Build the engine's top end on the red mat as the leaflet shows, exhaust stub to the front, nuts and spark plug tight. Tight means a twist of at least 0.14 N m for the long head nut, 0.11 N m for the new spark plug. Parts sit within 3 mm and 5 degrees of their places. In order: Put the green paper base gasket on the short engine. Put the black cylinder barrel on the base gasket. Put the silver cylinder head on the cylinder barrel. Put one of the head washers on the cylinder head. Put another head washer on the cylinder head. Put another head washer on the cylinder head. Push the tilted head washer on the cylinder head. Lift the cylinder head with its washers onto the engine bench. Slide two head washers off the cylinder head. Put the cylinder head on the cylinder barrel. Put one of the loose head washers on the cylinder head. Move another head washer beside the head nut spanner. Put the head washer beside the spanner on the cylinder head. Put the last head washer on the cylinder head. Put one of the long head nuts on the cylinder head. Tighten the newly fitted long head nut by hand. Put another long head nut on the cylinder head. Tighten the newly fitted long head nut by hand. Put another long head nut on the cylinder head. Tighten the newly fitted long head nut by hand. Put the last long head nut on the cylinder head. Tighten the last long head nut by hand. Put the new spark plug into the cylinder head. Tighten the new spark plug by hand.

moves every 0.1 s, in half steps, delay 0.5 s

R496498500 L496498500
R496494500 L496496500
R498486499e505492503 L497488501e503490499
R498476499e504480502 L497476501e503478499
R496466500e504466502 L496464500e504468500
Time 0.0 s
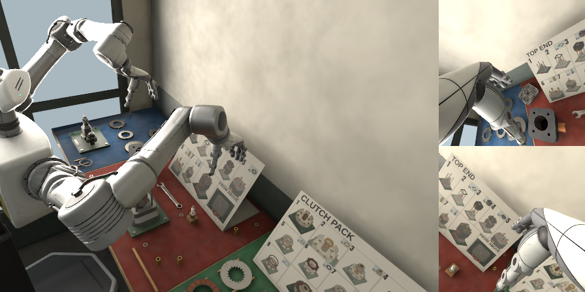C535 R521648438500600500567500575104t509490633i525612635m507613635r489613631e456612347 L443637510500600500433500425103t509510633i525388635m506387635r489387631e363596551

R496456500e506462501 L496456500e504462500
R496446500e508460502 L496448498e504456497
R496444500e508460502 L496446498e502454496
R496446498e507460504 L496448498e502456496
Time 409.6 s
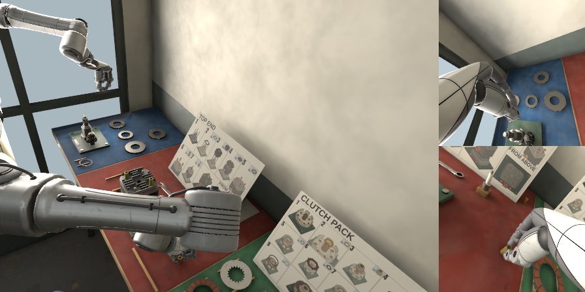C535 R495718398499600500581500559001t517539634i517564635m507547579r489544571e509601338 L398646542500600500460500408000t519456622i519442623m507453574r489455565e301578520

R497472496t501512496m500500497r500501497
R499472497t501512496m500500497r500501497
Rt501512496m500500497r500501497
R498492499t501512496m500500497
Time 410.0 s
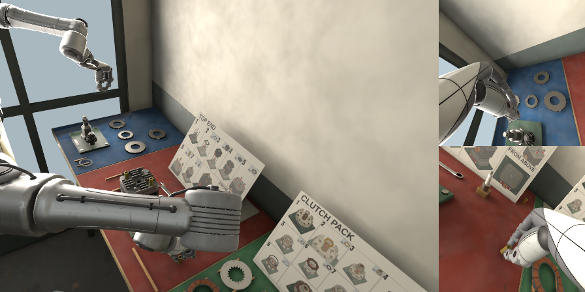C535 R495717398499600500581500558000t517539634i518564635m507548575r489544567e509601338 L398646542500600500460500408000t519456622i519442623m507453574r489455565e301578520

Rt501512496m500501497r500501498
R501498498t501512496
R498498499t501512496r500501499
R486484509500496500500t501512496
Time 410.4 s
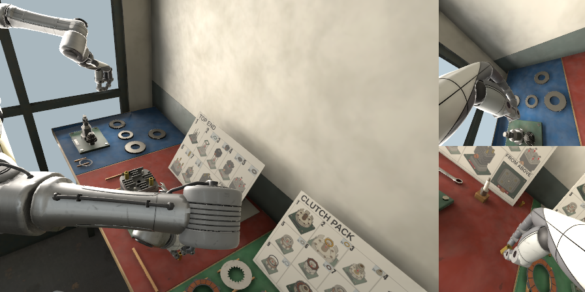C535 R495712398500600500581500559000t517540634i518564635m507548571r489545562e509596336 L398646542500600500460500408000t519456622i519442623m507453574r489455565e301578520

R473464522500490500500t501512496r500501500
R456442536500484500500t501512496
R443428549500480500500e493448548
R437420555500478500500e489436560
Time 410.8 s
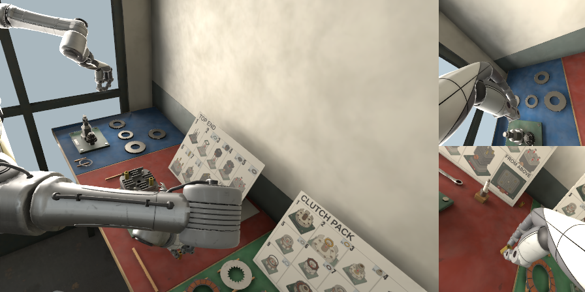C535 R495712398499600500581500559000t517540634i518564635m507549568r489546560e509596336 L398646542500600500460500408000t519456622i519442624m507453574r489455565e301578520

R437418555500478500500e484438557
R436418554500478500500e481436553
R436420553500478500500e477434553
R436420554499478502500
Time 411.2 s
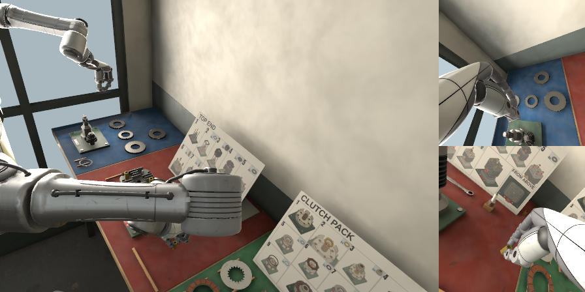C535 R488703404499600500576500565000t517540634i518564635m507549568r489547560e508592339 L398646542500600500460500408000t519456622i519442623m507453574r489455565e301578520

R435424556499476502500
R430434561500472500500
R429450562502468501500e466454561
R436474557501470503500
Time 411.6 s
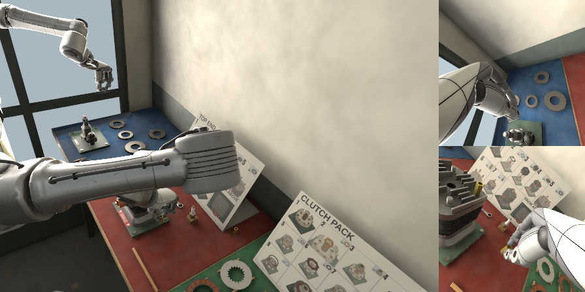C535 R474685417500600500564500577000t517540634i518564635m507549568r489547560e504575354 L398646542500600500460500408000t519456622i519442624m507453574r489455565e301578520

R450496544501474503500
R471510525502484501500
R486514509502492501500
R496508500
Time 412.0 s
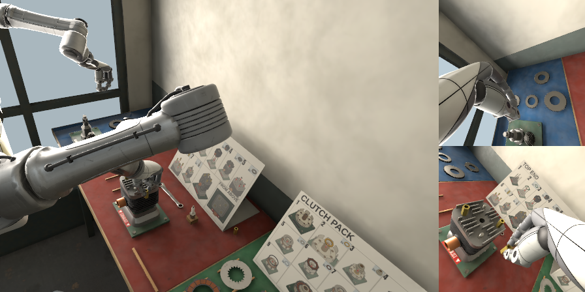C535 R461672428501600500550500587000t517540634i518564635m507549568r489547560e499565362 L398646542500600500460500408000t519456622i519442623m507453574r489455565e301578520

hold
R499500497
hold
hold
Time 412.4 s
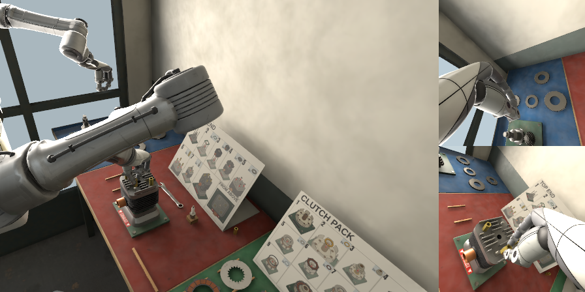C535 R452672437500600499536500593000t517540634i518564635m507549568r489547560e495563373 L398646542500600500460500408000t519456622i519442623m507453574r489455565e301578520

R499502497
R499504497
R499506497
R498508499
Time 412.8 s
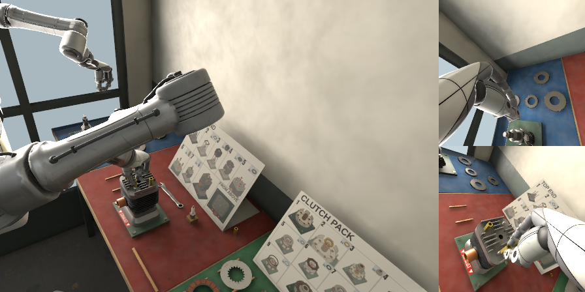C535 R452672437500600500535500594000t517540634i518564635m507549568r489547560e495564374 L398646542500600500460500408000t519456622i519442623m507453574r489455565e301578520

R498510499
R499510497
R500510496
R498508495
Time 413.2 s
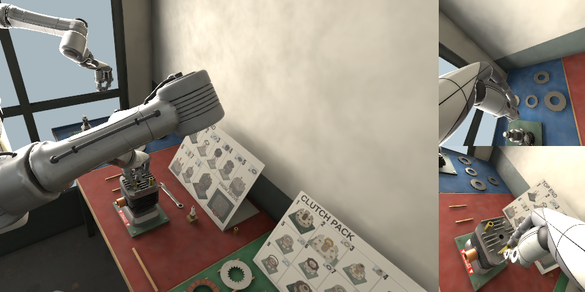C535 R452673437500600500535500594000t517540634i518564635m507549568r489547560e496565375 L398646542500600500460500408000t519456622i519442623m507453574r489455565e301578520

hold
hold
R499500497500516500500t502514495i502487495
R499500497500536500500t502516494i502485494
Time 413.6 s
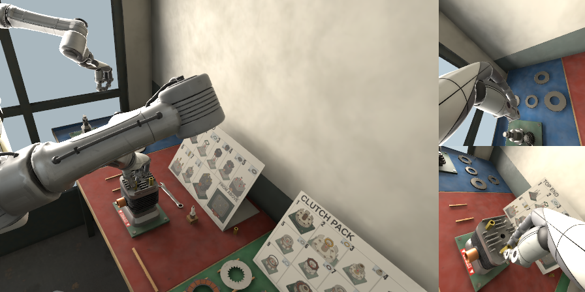C535 R452676437500600500535500594000t517540634i518564635m507549568r489547560e496567376 L398646542500600500460500408000t519456622i519442623m507453574r489455565e301578520

R499500497500566500500t502516494e485526560
R498500499500592500500t502517494
R498500499499608497500t502517494i502486495
R498500499499610497500e469544585
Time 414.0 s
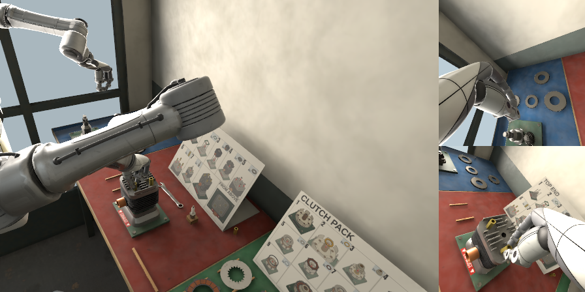C535 R452676437500600500536500593001t517539634i518563635m507549568r489547560e496568376 L398646542500600500460500408000t519456622i519442623m507453574r489455565e301578520

R498500499499610497500
R498500499498612499500
R501500498498612499500e473532547
R501500498500610500500e478516534
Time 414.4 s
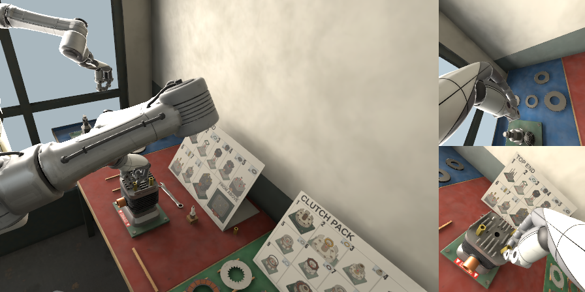C535 R451676437499600500578501563001t517538634i517562634m507549568r489547560e494573387 L397646542500600500460500408000t519456622i519442623m507453574r489455565e301578520

R500498500501610498500e486516522
R500500500500612500500e491510513
R503500499500612500500
R502498501500610500500
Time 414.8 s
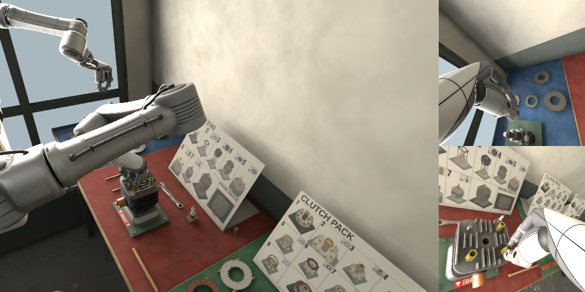C535 R451677437499600500598501479001t517538634i517562635m507549568r489547560e487584403 L398646542500600500460500408000t519456622i519442623m507453574r489455565e301578520

R503500499500610500500
R503500499502612501500e536534460
R503500499502612501500
R504500497502612501500
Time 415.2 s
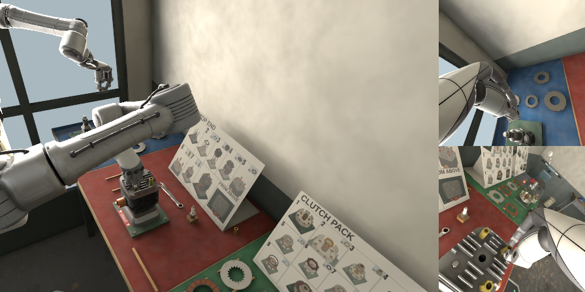C535 R451676437500600500562500421001t517538634i517562635m507549568r489547560e485586406 L397646542500600500460500408000t519456622i519442624m507453574r489455565e301578520

R504500497502610501500e548538426
R504500497501612503500
R502500496501612503500
R502500496502612501500
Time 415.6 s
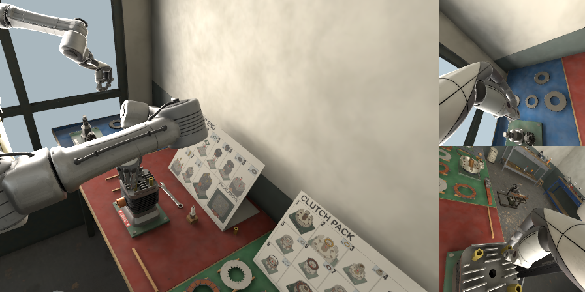C535 R450676438501600500487500401001t517539634i517563635m507549568r489547560e491592401 L398646542500600500460500408000t519456622i519442624m507453574r489455565e301578520

R502500496502610501500
R501500494502612501500
R501500494502612501500e519472408
R500500496502612501500
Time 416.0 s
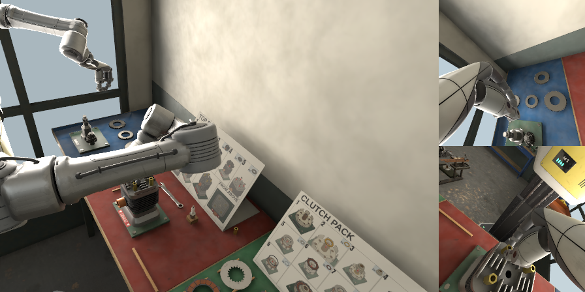C535 R451677438501600499420500439001t517539634i517563635m507549568r489547560e500598387 L398646542500600500460500408000t519456622i519442624m507453574r489455565e301578520

R500500496504612500500
R498500495504604500500
R498498495504566502500
R497498496502526501500
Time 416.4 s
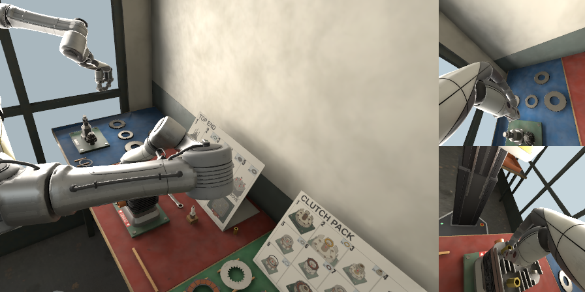C535 R451677438501600499403501524001t517539634i517563635m507549568r489547560e507596363 L398646542500600500460500408000t519456622i519442623m507453574r489455565e301578520

hold
hold
Rt502513496i502490497
R497500496500494500500t501504499i501496499
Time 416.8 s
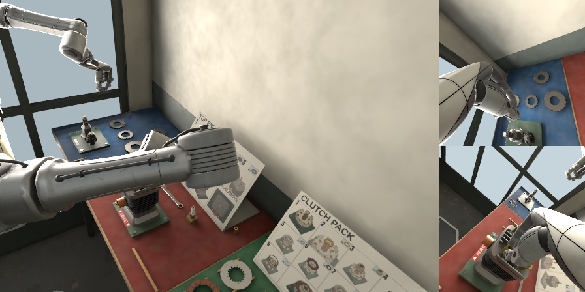C535 R451677438500600499439501579001t517539634i517562635m507549568r489547560e504578359 L397646542500600500460500408000t519456622i519442624m507453574r489455565e301578520

R497500496500474500500t500499500i500500499
R497500496500452500500i500501500
R499500497502424501500t500500499
R499500497502404501500t500500499i500501500
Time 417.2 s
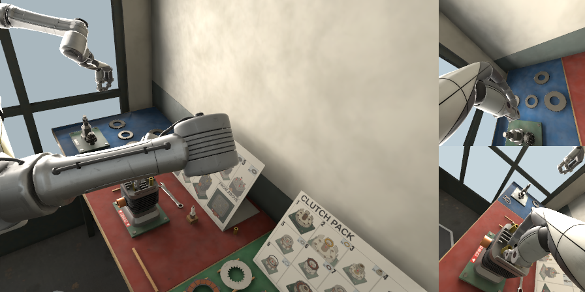C535 R451677438500600500441500581001t517539634i517562635m507549568r489547560e504577359 L398646542500600500460500408000t519456622i519442623m507453574r489455565e301578520

R498500499499394502500t500498500i500502500
R498498499499390502500i499501499
R497498501500390500500
R498498499501392498500t500498500m500499505r500498504
